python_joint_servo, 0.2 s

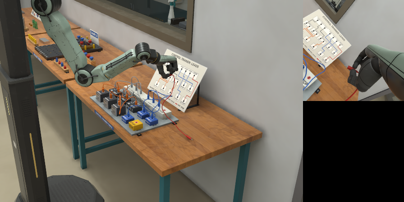R joints 45 21 103 39 -82 -50, 609 -322 310, 34 -9 -94, 93 20 31, 0, tips 25 46 129, 24 70 131, 8 54 75, -13 52 67. Torso joints 735. Base. Camera -489 -1837 1078, 49 75 -44, 84 -54 1
arm.servo_j([0.792, 0.361, 1.797, 0.681, -1.424, -0.867])
arm.gripper.move(0.000)
arm.move_thumb(0.025, 0.046, 0.129)
arm.move_index(0.024, 0.070, 0.131)
arm.move_middle(0.008, 0.054, 0.075)
arm.move_ring(-0.013, 0.052, 0.067)
torso.move(0.735)
base.move(0.000, 0.000, 0.000)

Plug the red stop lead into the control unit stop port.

arm.servo_j([0.793, 0.357, 1.794, 0.699, -1.417, -0.904])
arm.gripper.move(0.001)
arm.move_thumb(0.026, 0.054, 0.124)
arm.move_index(0.025, 0.064, 0.128)
